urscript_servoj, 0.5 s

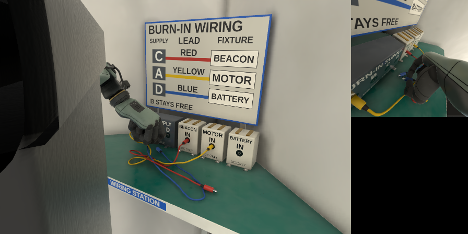R joints 11 13 68 -37 -90 123, 500 -218 32, 14 -10 -98, -60 -80 0, 0, tips 22 42 129, 28 66 131, 8 54 75, -14 52 67. Torso joints 824. Base. Camera -172 -136 327, 93 -24 -28, -24 -97 2
servoj([0.1891, 0.2187, 1.1802, -0.6420, -1.5723, 2.1395])
rq_move(255)
set_thumb([0.022, 0.042, 0.129])
set_index([0.028, 0.066, 0.131])
set_middle([0.008, 0.054, 0.075])
set_ring([-0.014, 0.052, 0.067])
set_torso([0.824])
set_base([0.000, 0.000, 0.0000])

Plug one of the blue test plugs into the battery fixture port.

servoj([0.2591, 0.0609, 1.4633, -0.6308, -1.6438, 2.0293])
set_thumb([0.024, 0.055, 0.123])
set_index([0.027, 0.054, 0.124])
set_middle([0.008, 0.054, 0.076])
set_base([0.000, 0.000, 0.0001])
